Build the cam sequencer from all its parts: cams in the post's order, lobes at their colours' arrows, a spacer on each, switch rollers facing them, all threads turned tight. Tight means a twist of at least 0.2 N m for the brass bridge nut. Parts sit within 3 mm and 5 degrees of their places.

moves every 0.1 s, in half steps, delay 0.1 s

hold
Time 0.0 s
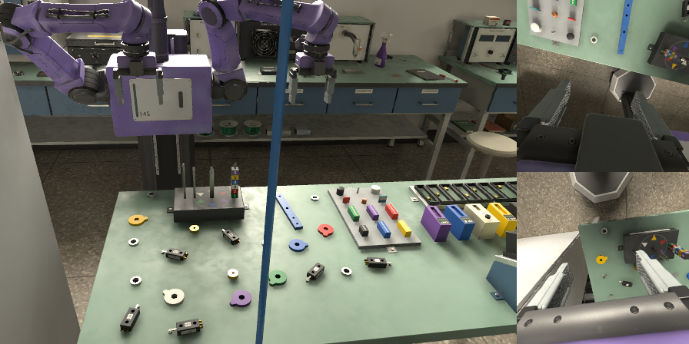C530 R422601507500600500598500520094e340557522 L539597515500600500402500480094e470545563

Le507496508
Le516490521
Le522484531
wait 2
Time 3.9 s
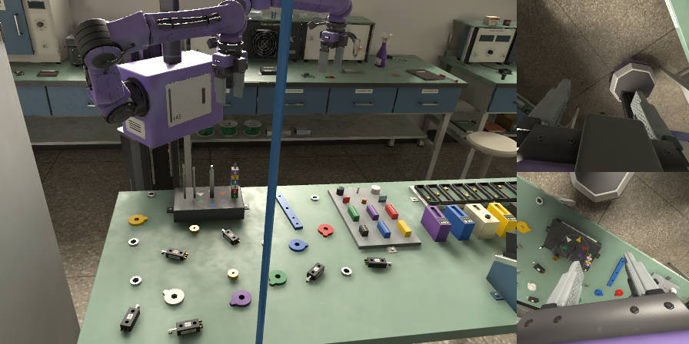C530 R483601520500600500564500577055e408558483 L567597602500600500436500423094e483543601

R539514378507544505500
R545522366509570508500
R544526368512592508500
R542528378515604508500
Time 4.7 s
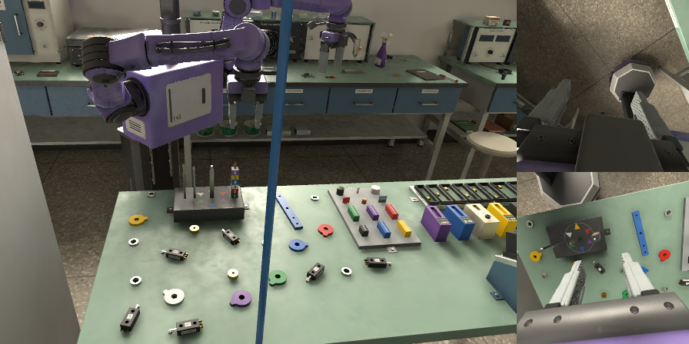C530 R495607484500599515600500500055e412566476 L567597602500600500436500423094e483543601

R534538399519612494500 L500500500
R534540399518612493500
R532542400516612491500
R534542402515612487500
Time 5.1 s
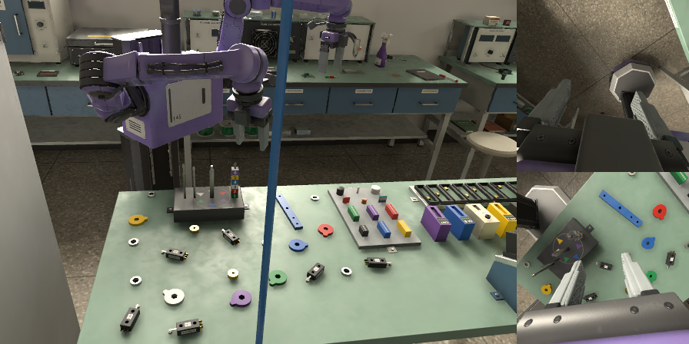C530 R501613469514597521583500443055e411573471 L567597602500600500436500423094e483543601

R532544403512612484500
R533548404511612482500
R532550406507612481500
R533554407504610480500
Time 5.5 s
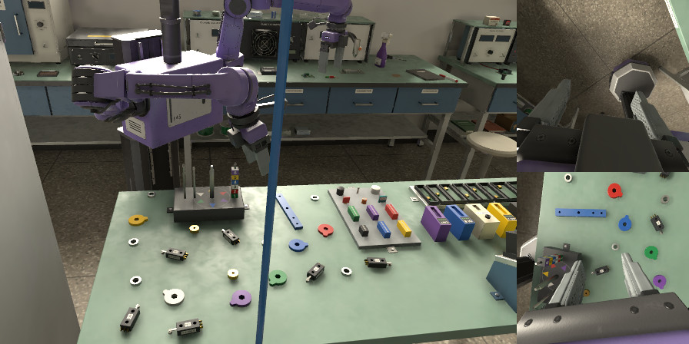C530 R506621454533594513537500407055e407579466 L567597602500600500436500423094e483543601

R532558411501610480500
R531560414499610480500
R530564416496612480500e504506499
R530568418493612480500e522500504
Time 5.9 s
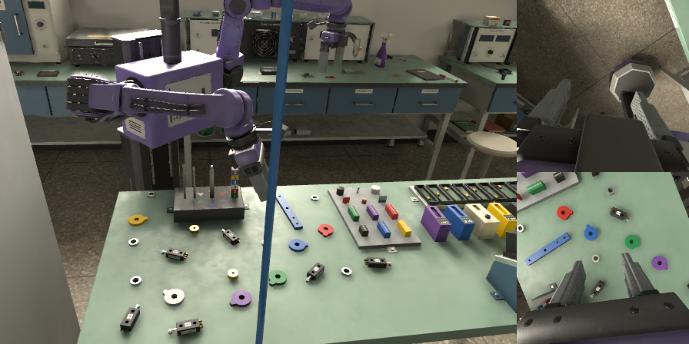C530 R510630440543590491478500402055e405583465 L567597602500600500436500423094e483543601

R529574424490612479500
R528578428487610482500
R526586432484610485500
R524598436481608487500
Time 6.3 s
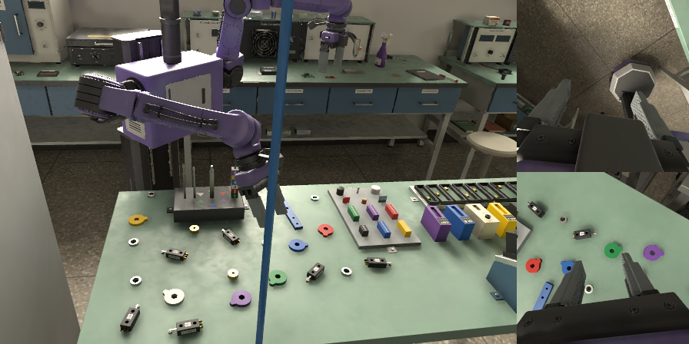C530 R515642428536585462427500431055e414583466 L567597602500600500436500423094e483543601

R522616443481600490500
R520628453482584492500
R514620467488558495500
R508596482492534497500
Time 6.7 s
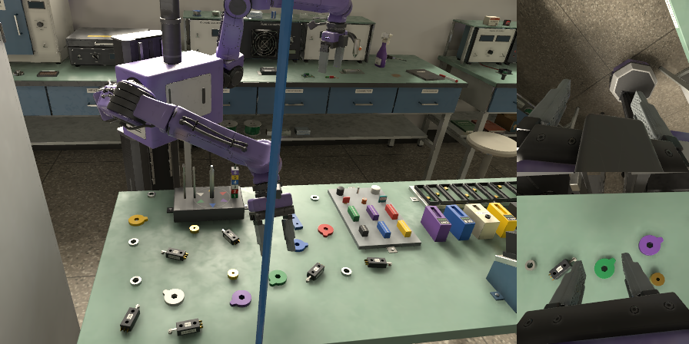C530 R518660420516580442404500473055e431590471 L567598602500600500436500423094e483544601

R503560492
R502530499
hold
hold
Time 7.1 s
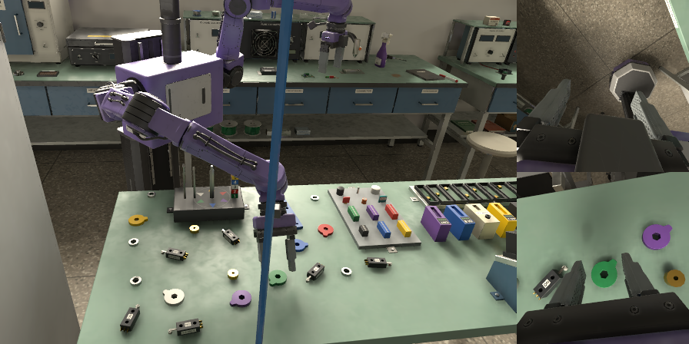C530 R518668419513579440402500479055e435595472 L567597602500600500436500423094e483543601

hold
hold
R503512503500494500500
R505524506500492500500
R505532506500492500500
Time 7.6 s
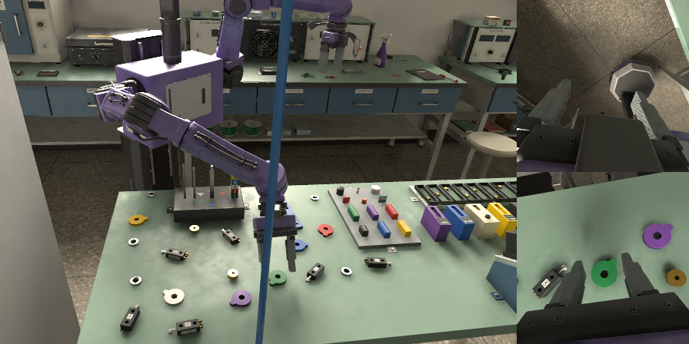C530 R518669419514579440402500478055e435596472 L567597602500600500436500423094e483543601

R503528503
R501518502
hold
hold
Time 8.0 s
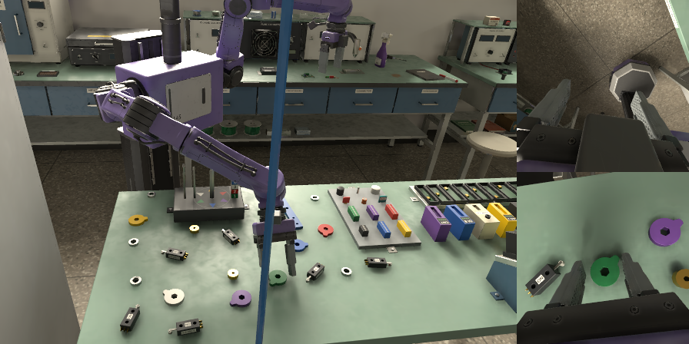C530 R519673419515579440403500475055e435597472 L567598602500600500436500423094e483543601

hold
R500500500500498500460
R500500500500498500460
R500500500500500500460
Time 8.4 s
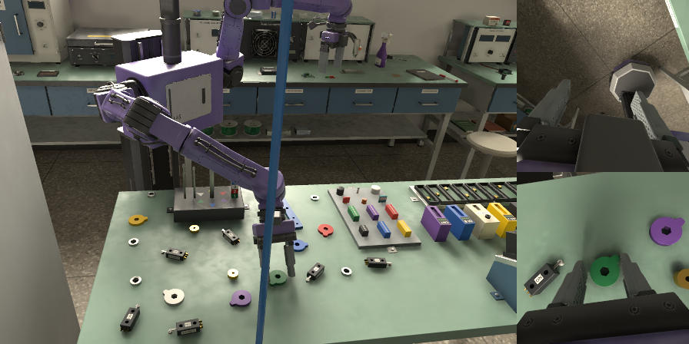C530 R519673419516579441403500475043e435597471 L567598602500600500436500423094e483543601

R500500500500500500490
R498500501500500500490
R498494501500500500490
R497484503
R492456509
R483426526500502500500
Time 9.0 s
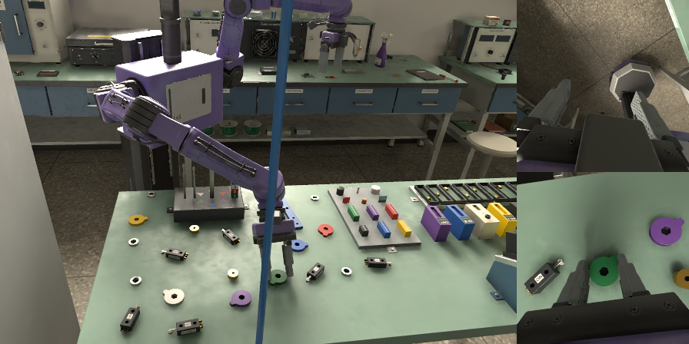C530 R519672420516579440403500475043e434596471 L567598602500600500436500423094e483543601

R465400552500506500500
R448386577500510500500
R431388600500514500500
R420396615500516503500
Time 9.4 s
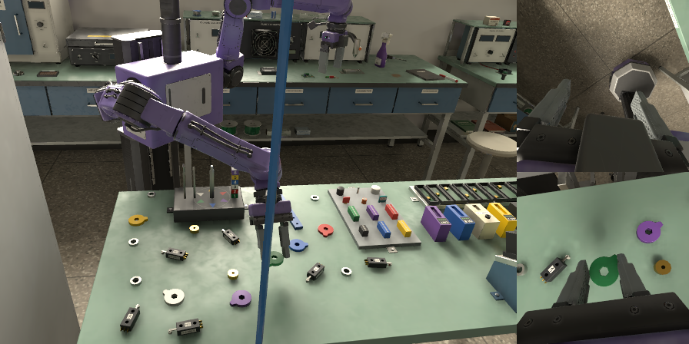C530 R514658427515579440403501477043e426583471 L567598602500600500436500423094e483543601

R411410626500518503500
R406420633501520502500
R404430637501520502500
R403436641501522502500
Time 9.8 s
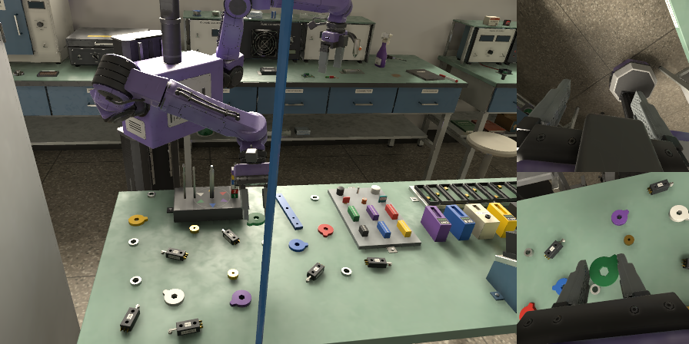C530 R501643446509578439401501486043e416569475 L567598602500600500436500423094e483544601

R401444642501522502500
R400450643501520502500e454438545
R400458643500518503500e459444544
R401468639500516503500e465452542
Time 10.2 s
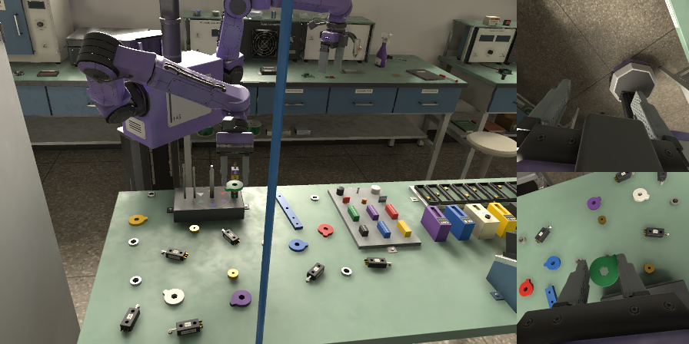C530 R486635468503579438400501496043e408560481 L567598602500600500436500423094e483543601

R417482618
R436496588501508502500
R459502554
hold
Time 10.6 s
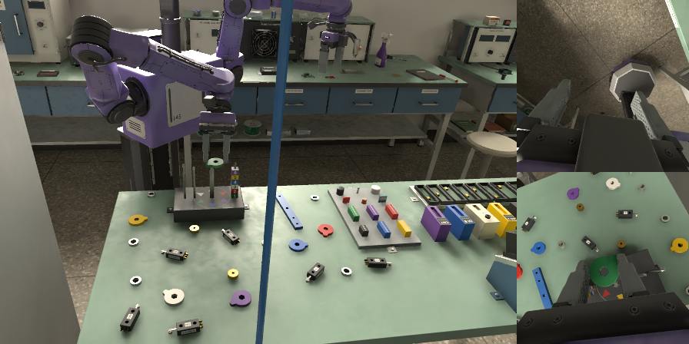C530 R473632485499579438400501502043e404556485 L567597602500600500436500423094e483543601

hold
hold
hold
hold
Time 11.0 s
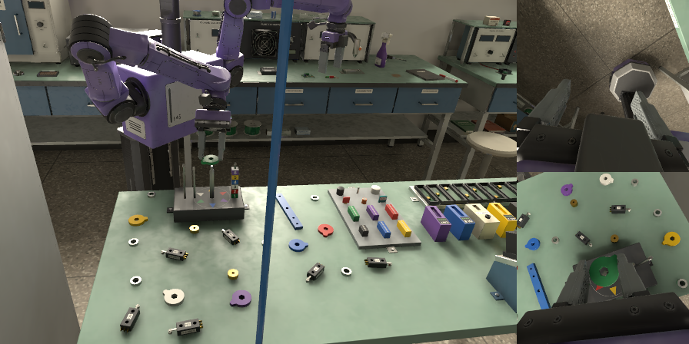C530 R471632487499579439400500503043e404555485 L567598602500600500436500423094e483543601

R503512503
R502522506
R502532506
R501534504500498500500
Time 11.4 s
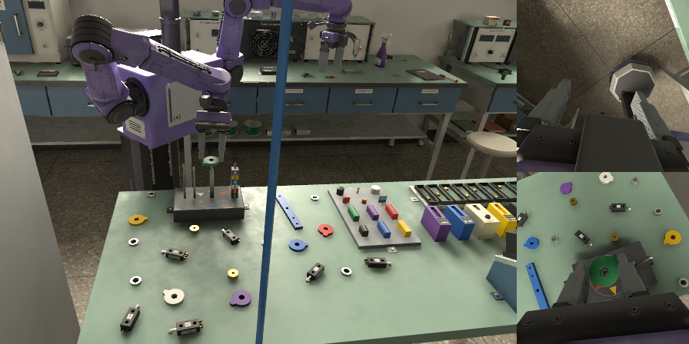C530 R472634488499579439400500503043e406556485 L567597602500600500436500423094e483543601

R500536500
R500538500
R500550500
R500564500
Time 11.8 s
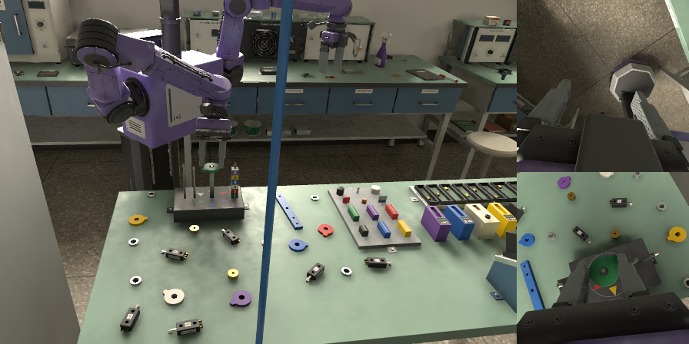C530 R472640488499579438400500502043e409558483 L567597602500600500436500423094e483543601

R500578500
R500588500
R498592501
R498590501
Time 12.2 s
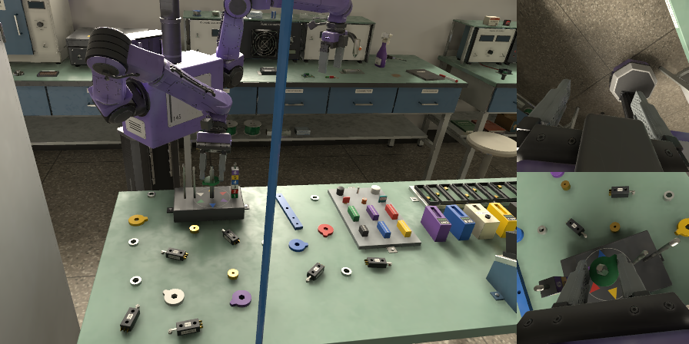C530 R472653488499579438400500502043e416563481 L567597602500600500436500423094e483543601

R498572501
R500548500
R500526500500500500500
hold
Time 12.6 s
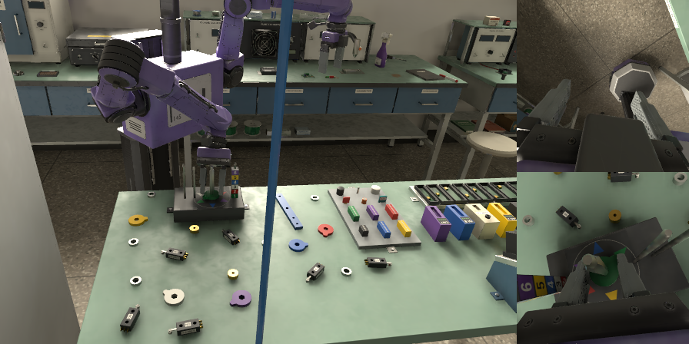C530 R472662488499579438400500502043e422567479 L567598602500600500436500423094e483543601

hold
hold
R498502501500500500510
R498502501500500500509
